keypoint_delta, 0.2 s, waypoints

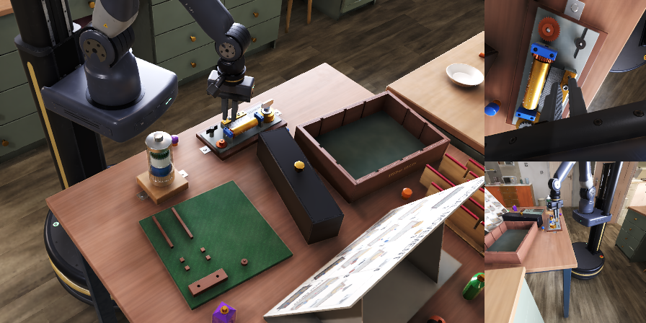R 11 851 996, 0 100 0, -98 0 22, 12. Base. Camera 1745, 4 72 70, 100 -5 0

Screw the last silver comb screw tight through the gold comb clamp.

R501500500500500512499499489 B500500500
